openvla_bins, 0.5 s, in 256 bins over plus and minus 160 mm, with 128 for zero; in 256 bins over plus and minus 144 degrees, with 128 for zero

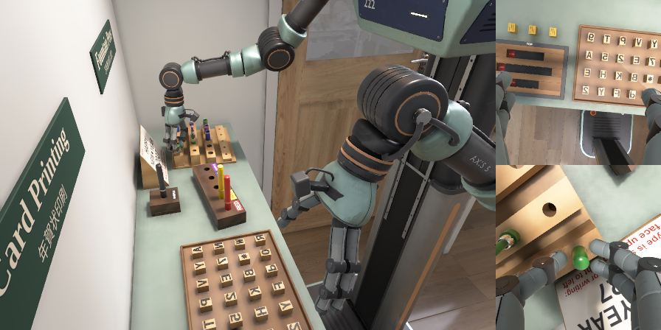R -234 -64 1079, -3 86 50, -31 47 -83, 23, tips 0 -20 145, 12 19 147, -12 20 147. L 79 127 448, -36 83 43, -30 -54 79, 126, tips 0 75 145, 12 -74 147, -12 -74 147. Base. Camera 625, 0 -83 -56

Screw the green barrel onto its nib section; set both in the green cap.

128 128 129 128 129 128 18 128 133 128 128 122 128 128 121 128 128 128 128 128 128 128 255 128 128 128 128 128 128 128 128 128 128 128 128
